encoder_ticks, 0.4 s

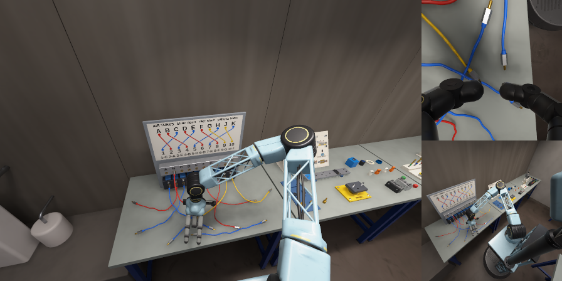R joints 33 72 68 127 -86 60 -78, 525 194 128, -2 4 -100, -97 22 2, 19, tips 0 -22 158, 30 125 157, 0 20 160, -30 124 157. Torso joints 685. Base. Head -9 36. Camera 27 190 1003, 80 -12 -58, -15 -99 0
2419,2863,2827,3490,1069,2730,1162,19,0,-22,158,30,125,157,0,20,160,-30,124,157,685,0,0,2048,1950,2453

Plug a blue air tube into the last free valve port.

2423,2858,2806,3557,1006,2731,1105,19,0,-22,158,30,125,157,0,20,160,-30,124,157,687,0,0,2048,1948,2453
